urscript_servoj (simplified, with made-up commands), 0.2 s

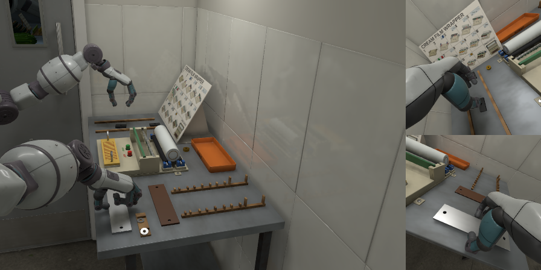R joints 73 58 -92 121 19 -54 89, 573 -156 812, 0 21 -98, 100 0 0, 29, tips 24 24 136, 25 92 136, 9 55 84. L joints 28 33 16 106 37 -86 -4, 645 513 937, -1 -1 -100, -100 0 1, 40, tips 22 -28 153, 34 -88 154, 9 -88 154. Torso joints 519. Base. Camera 523 -1140 1476, 28 88 -39, 96 -28 5
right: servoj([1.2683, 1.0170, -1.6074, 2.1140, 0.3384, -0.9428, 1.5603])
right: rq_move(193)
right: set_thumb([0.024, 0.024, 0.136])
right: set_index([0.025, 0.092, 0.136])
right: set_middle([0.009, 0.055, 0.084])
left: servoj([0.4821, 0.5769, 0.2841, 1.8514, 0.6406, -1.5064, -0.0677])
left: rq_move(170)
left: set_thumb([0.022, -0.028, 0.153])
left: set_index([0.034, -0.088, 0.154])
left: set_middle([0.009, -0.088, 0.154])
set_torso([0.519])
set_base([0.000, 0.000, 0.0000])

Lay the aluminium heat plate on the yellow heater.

right: servoj([1.2703, 1.0183, -1.6065, 2.1172, 0.3418, -0.9453, 1.5588])
right: rq_move(224)
right: set_thumb([0.024, 0.037, 0.133])
right: set_index([0.026, 0.080, 0.132])
left: set_thumb([0.022, -0.029, 0.153])
left: set_index([0.034, -0.087, 0.154])
set_base([0.000, 0.000, 0.0002])
